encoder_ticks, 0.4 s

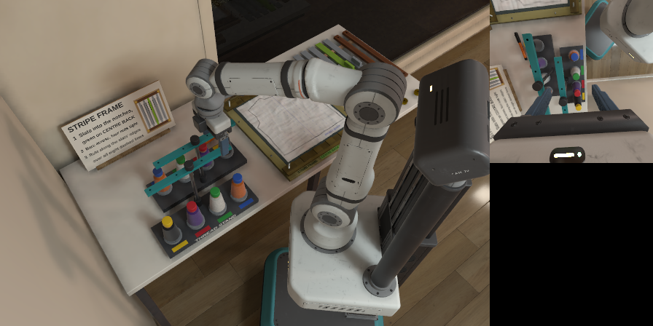R joints 18 -7 116 0 72 121, 391 -106 1135, -1 0 -100, -66 75 0, 79. Torso joints 469. Base. Camera 213 562 1998, 9 -57 -82, -99 -10 -4
2248,1963,3368,2045,2863,3430,79,469,0,0,2048

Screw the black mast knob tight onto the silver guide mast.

done
